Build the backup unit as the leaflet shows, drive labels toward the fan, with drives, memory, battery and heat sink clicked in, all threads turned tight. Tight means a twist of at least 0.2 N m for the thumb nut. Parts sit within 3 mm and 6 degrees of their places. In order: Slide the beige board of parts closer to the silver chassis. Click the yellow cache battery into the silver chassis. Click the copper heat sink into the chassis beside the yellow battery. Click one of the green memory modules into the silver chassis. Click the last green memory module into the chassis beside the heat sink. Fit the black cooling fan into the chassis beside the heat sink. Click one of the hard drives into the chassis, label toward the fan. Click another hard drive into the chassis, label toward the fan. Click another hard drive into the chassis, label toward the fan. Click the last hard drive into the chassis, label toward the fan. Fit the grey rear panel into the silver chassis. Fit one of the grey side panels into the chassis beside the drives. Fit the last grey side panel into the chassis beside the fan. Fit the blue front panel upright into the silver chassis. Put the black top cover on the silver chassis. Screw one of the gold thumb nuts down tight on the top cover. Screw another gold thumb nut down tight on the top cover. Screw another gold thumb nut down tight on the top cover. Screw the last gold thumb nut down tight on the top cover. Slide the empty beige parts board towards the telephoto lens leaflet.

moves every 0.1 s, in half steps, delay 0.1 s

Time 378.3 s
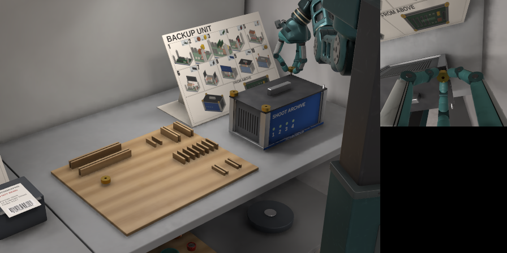C528 R582666668501600500600499496021t500480651i515509651m484509651e596626604

hold
Ri489495495m510496495
Ri489495495m510496495
Ri489495495m510496495
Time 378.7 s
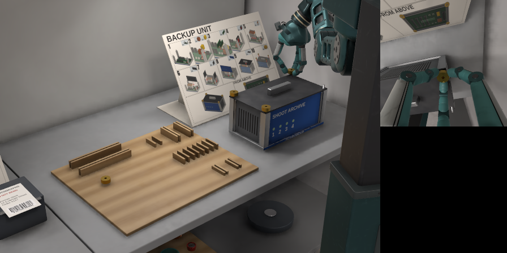C528 R582668669500600500600500496021t500480651i515509651m484509651e596627604

Rt500509496i487494493m513494494
R500502500t500513494i483491490m517492491
R497502501500508500500t500513493i482491489m518491490
R497502501498546499500i482491490m518491490
R499500502500588500500i482491490m518491490
